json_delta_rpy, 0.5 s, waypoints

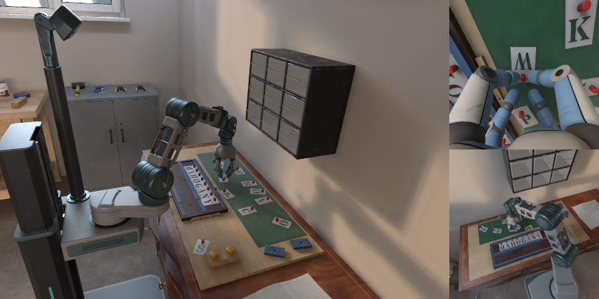R 583 149 60, 0 0 -100, 47 -88 0, 26, tips 0 -22 158, 23 0 157, 0 22 157, -23 0 158. Base. Camera 91 -989 775, 36 83 -43, 93 -37 4

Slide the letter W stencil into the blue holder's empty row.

{"arm": {"position": {"x": -1.0, "y": 0.4, "z": -22.8}, "rotation": {"roll": 0.0, "pitch": 0.0, "yaw": 0.2}, "thumb": {"thumb_x": 0.0, "thumb_y": 0.1, "thumb_z": 0.0}, "index": {"index_x": 0.1, "index_y": 0.0, "index_z": 0.0}, "middle": {"middle_x": 0.0, "middle_y": -0.4, "middle_z": 0.0}, "ring": {"ring_x": 0.3, "ring_y": 0.0, "ring_z": 0.3}}}
